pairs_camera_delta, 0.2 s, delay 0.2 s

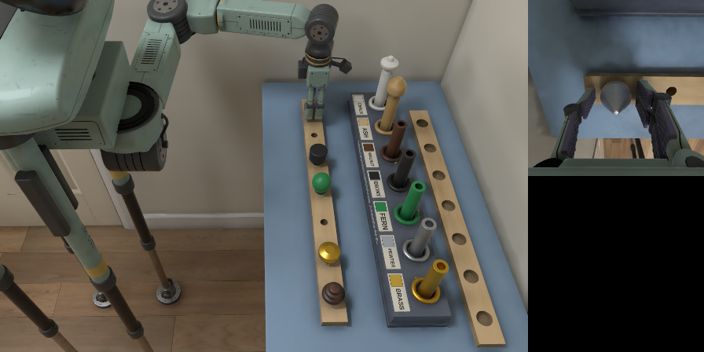R 132 -193 1245, -1 62 78, 2 78 -62, 61. Base. Camera 901, 0 -62 -78

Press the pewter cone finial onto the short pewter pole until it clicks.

position x=+0 y=+0 z=+0 grip=-30 | base forward=+0 left=+0 turn_left=+0.0
